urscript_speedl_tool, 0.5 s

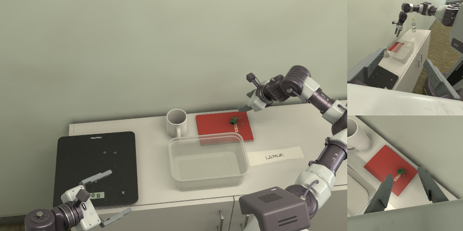R 262 1340 1166, -39 81 43, 52 -19 83, 62. L -163 1104 640, 72 32 62, 48 41 -77, 104. Camera 1485, -1 77 64, 100 1 0

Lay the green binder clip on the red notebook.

speedl(in_tool([0.003, -0.003, 0.000, 0.00, 0.00, 0.00]), a=5) # right
rq_move(103) # right
speedl(in_tool([0.000, 0.000, 0.000, 0.00, 0.00, 0.00]), a=5) # left
rq_move(0) # left
